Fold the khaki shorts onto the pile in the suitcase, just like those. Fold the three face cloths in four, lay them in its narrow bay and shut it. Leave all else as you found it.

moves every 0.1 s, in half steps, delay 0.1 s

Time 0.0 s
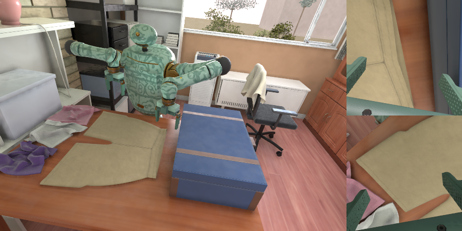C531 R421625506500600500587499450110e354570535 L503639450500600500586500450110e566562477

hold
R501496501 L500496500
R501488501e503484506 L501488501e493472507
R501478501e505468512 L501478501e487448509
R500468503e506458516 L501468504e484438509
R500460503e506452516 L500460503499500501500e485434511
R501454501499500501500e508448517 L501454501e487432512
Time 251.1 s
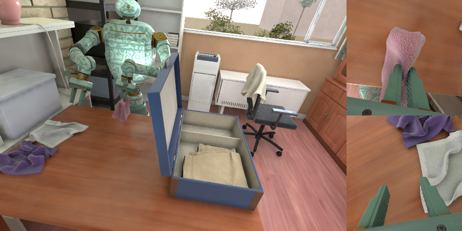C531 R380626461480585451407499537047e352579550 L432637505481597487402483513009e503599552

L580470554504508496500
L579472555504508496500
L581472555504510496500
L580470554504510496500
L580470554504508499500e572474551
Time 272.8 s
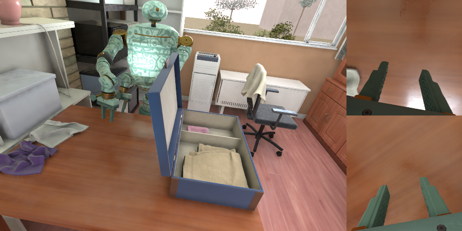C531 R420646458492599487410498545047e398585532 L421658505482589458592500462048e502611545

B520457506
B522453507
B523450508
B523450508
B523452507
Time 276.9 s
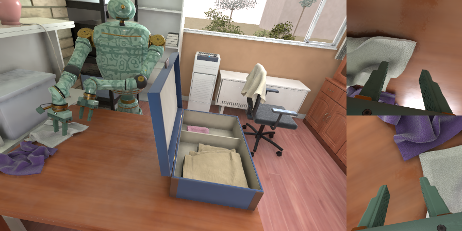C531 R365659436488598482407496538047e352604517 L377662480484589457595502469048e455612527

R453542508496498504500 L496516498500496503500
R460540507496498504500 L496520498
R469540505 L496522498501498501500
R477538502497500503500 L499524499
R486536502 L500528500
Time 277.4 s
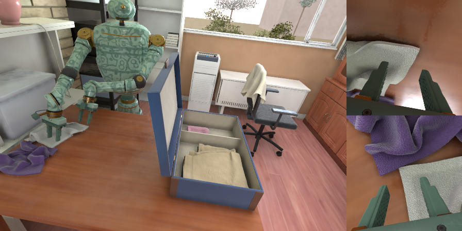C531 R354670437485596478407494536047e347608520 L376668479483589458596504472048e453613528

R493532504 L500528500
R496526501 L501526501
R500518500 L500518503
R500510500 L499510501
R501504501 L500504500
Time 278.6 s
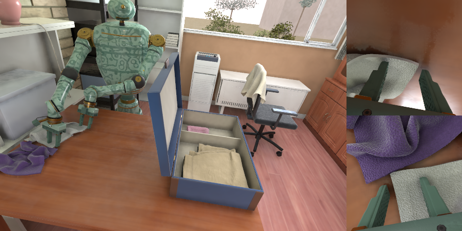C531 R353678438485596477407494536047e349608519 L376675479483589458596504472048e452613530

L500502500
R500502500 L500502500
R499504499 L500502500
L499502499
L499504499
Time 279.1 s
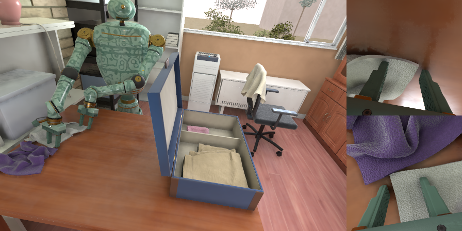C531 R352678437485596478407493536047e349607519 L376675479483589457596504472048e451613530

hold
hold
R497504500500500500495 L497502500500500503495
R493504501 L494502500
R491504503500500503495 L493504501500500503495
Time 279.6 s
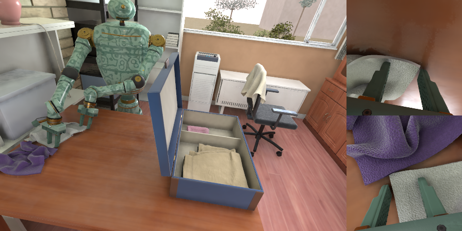C531 R352678437485596478407493536042e349607518 L375675479483589457596505472043e451613530

R493504504 L491504503
R493504504501500501495 L491502503501500501494
R490504504501500501500 L490502504503500503500
R490504504501500501495 L490502501501500504495
R490506504503500503500 L493502501
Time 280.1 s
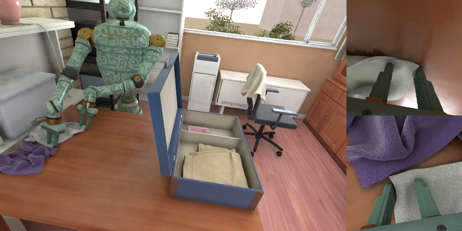C531 R350678438483596478407492536026e348607519 L373675480481589458596507472027e450613531

R493504504503500503494 L493502501500500503494
R490504504 L493502501
R490506504501500501495 L493502501501500501495
R490504504 L491502503
R493504504500500503495 L493502501501500501494
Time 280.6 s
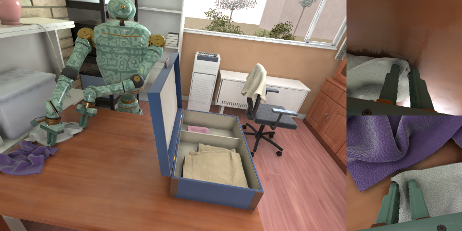C531 R349678438481596479407489535015e348607519 L372675480480589458596509472016e449613531

R491504505 L493502501500500503500
R493506504501500501497 L496502501500500503497
R494506503501500501500 L496502501
R497506503501500501500 L497504500501500501500
R497504503501500501500
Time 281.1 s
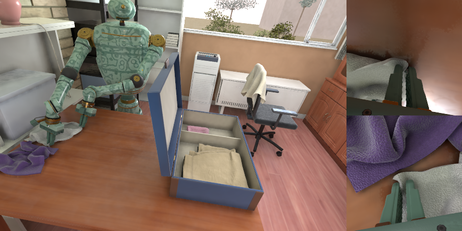C531 R348678439479596479407488535008e348608519 L371675480478588458595511472007e449613531

R497506503 L500504500501500501500
R497506503501502501500
hold
hold
R500504503 L503502500
R504502504 L506498500
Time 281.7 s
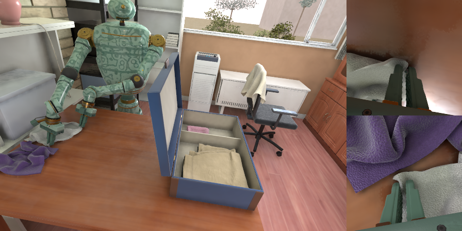C531 R348678439478595479408487536008e348607519 L370675480477588459595512472007e449613531

R513498505 L510494502
R520492506 L514488503
R527486505 L520484504
R530484505500500500495 L520482504
R531482507 L523482504501502499500
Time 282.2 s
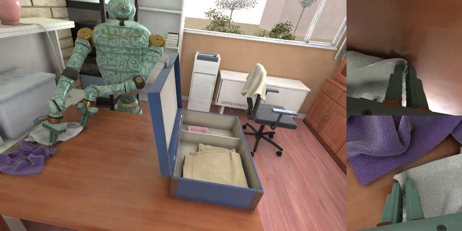C531 R352676440478595480408486536006e349609520 L374673481477588459595512472007e455615530

R532480505500500497500 L524480505
R534478504502502496500 L531478504500504497500
R538474503502504493500 L537476507500506494500
R540470501500506492500 L544474506502508490500
R541466500500506489500 L548472507502510487500
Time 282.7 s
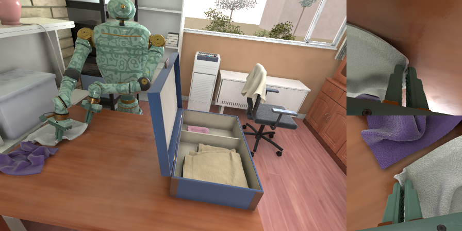C531 R360671441481596480408489537004e351610520 L381668482478589460595510469007e462616529

R543464499501506486500 L553472508502512487500e543492485
R543462499501508486500 L556472508503512486500
R544460497499510484500 L559470508502514485500
R544462497501510483500 L559470508502514485500
R540464499501508486500 L553472508502514485500
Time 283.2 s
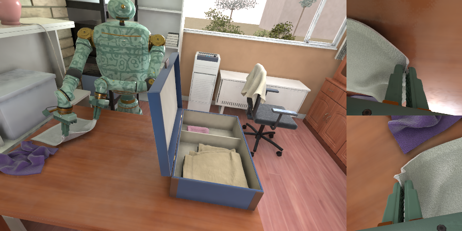C531 R373661440492598482410501544004e355608519 L396659484485592464591498458007e476615525

R534470498500506489500 L546476506502510487500
R524478499500504492500 L534482504502508490500
R516486499502504493500 L520490504
L510496502502502496500
hold
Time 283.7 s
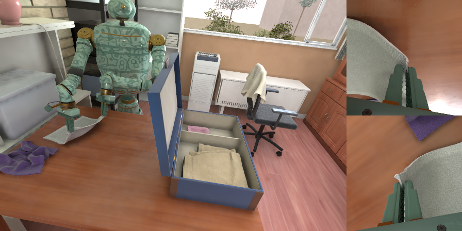C531 R379655440499599483412508548004e358607518 L405655486490593466587492452007e481613524

R500500503499500499500
hold
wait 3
R500498500
hold
hold
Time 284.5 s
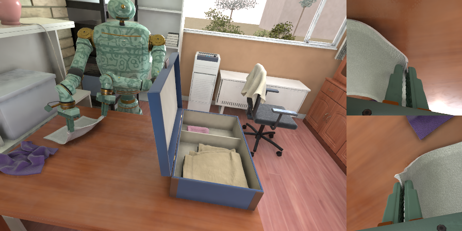C531 R380655440500599483413509548004e358607518 L406655486491594467587491451007e481613524

hold
B497500499
B487502496
B471504491
B457505486
B448506483
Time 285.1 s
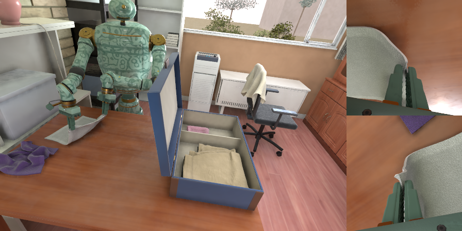C531 R377655451500599483414508550004e357607530 L404655496490594467586491449007e480613533

B443507482
B446507483
B452506485
B464504489
B480502494
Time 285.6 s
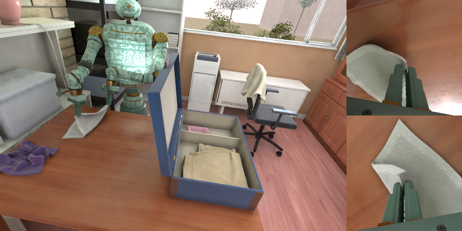C531 R372655481499598482417509555004e357607560 L402654524488594467583491445007e480613555

hold
hold
hold
hold
hold
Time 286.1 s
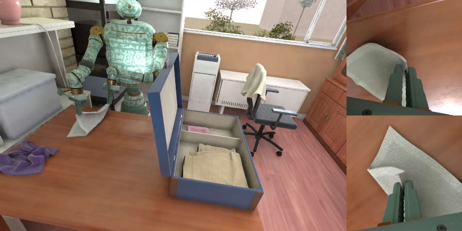C531 R372655482499598483417509555004e357607561 L402655525488594467583491444007e480613557

hold
hold
hold
hold
hold
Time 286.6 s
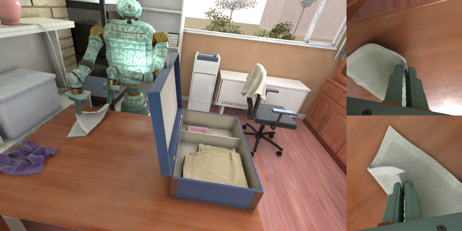C531 R372655482499598483417509555004e357607561 L402655525488594467583491444007e480613557

hold
hold
hold
hold
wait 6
Re486494497
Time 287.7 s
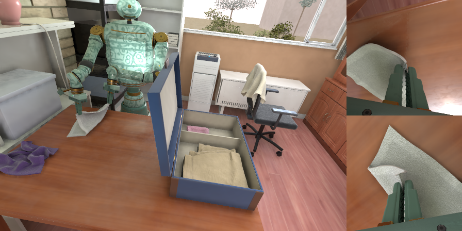C531 R372655482499598483417509555004e357607561 L402655525488594467583491444007e480613557

Re473488495
Re466484493
R501500501e469480493
Re471478492
R500500503e475480493
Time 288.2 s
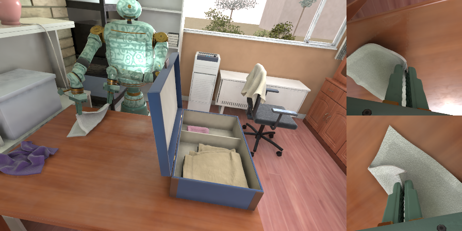C531 R372655481498598482417509555004e349602559 L402655525488594467583491444007e480613557

hold
hold
R501498501
hold
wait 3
R504490502 L506490500
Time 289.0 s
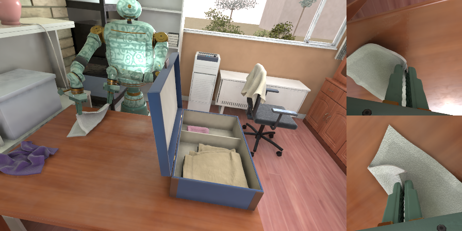C531 R372655482499598482417509555004e347601559 L402655525488594467583491444007e480613557

R507480502501504499500 L513480499501502499500
R514462501500506497500 L523462498502506496500
R520446501500508497500 L533446497502508496500
R524434502499510499500 L540436496502508496500
R525430504500512497500 L544430495502510493500
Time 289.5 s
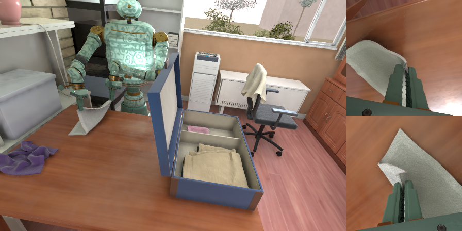C531 R376644482499598482420510559004e348598558 L408644524489594469580490440007e485608553

R528430507499514496500 L548432493502512493500
R528434510499516496500 L551436491502514493500
R532440514499520496500 L557440491502518493500
R533448518499522496500 L561446489500522492500
R533452524499526496500 L567450487499526493500
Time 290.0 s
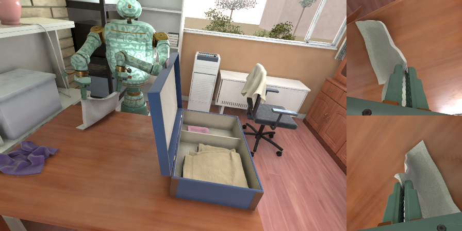C531 R384628484500598481431514571004e350595556 L422628522490595471569486429007e497597548

R533456527499528493500 L568456486499528493500e558478504
R536458530499530493500 L571458483497528491500e558482509
R534460531499530493500 L570460484497530491500
R534462534497532494500 L567460484497530491500
R533466535497532494500e488478492 L563466482496530493500
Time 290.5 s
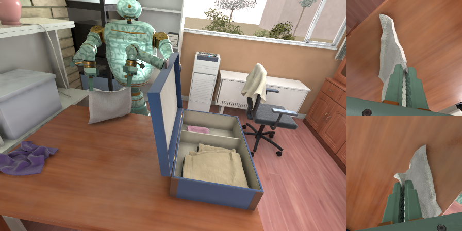C531 R393617492500598478453519586004e350593555 L441617518489595472547480414007e513591551

R533472538497534494500e481468491 L557470482496532493500
R531478542497534494500 L552476482497532494500
R528482545497534497500 L546480482496532496500
R527484549497536497500 L540484482493534496500e523512519
R527488549496536498500 L537486482493534496500e516514518
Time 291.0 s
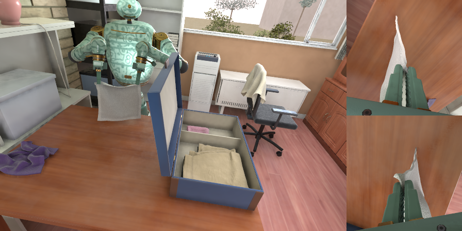C531 R401611503496597474481524595004e346585553 L454611513485595473518475405007e522591556

R525490550496536498500 L537488482493534496500
R525490548496534498500 L535488481493532496500
R521490543497532497500 L532490484495528494500
R516492532497524497500 L523492490496520496500
R508496520499514499500 L513494493497514497500
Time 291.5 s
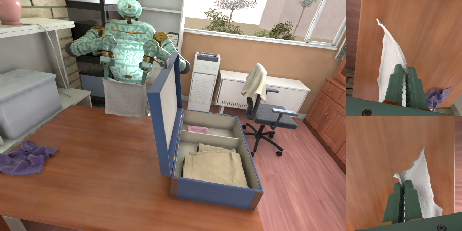C531 R406608514490595472509529595004e345575550 L463608509482595473491471405007e526592559

R504498510500506500500 L506496497
L501498499500502500500
hold
hold
hold
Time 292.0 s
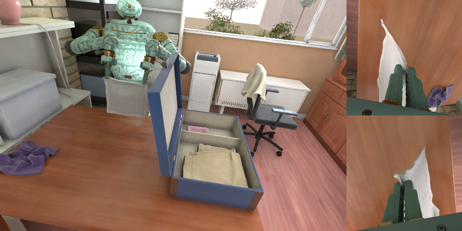C531 R407608515489595472511529595004e345574550 L463608508481595473488471405007e526592560

hold
hold
hold
hold
hold
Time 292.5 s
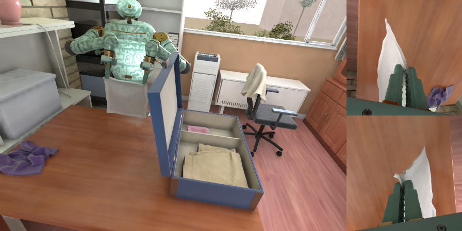C531 R407608515489595472511529595004e345574550 L463608508481595473489471405007e526592560

R500506500 L500504500
R500514500 L500512500
R501526499500502500500e504530504 L499524499
R500536497 L497532494
R499542487501502499500 L496538487500502500500e481536506
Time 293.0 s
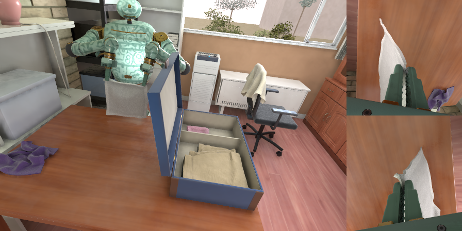C531 R407613515489596473511529595004e346579551 L463613508481595474489471405007e525596561

R497542479 L495538480501502499500
R495538472504500499500 L495538472
R497536467 L496534466504500499500
R497534462504500499500 L496534460
R496534460 L494532459501500499500
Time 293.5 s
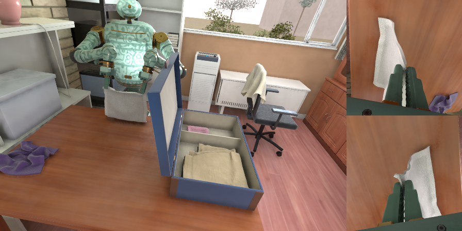C531 R406624507490597476511525596004e350589553 L462623500481596477487474404007e518602560

R496534460501502499500 L496534460501500499500
R496536463 L497536462
R496538463 L497538462e465520497
R496540463 L496538463
R496538463 L494538464
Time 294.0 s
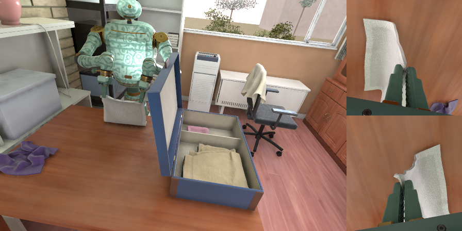C531 R405634497490597478512523597004e356594554 L461633490482596479487476404007e509607558

R497540465497500500500 L497540465496500501500
R497542467496500501500 L498540466
R497542470 L497542470494500500500
R497540473496500501500 L497540470
R499536476496500498500 L497536476496500501500
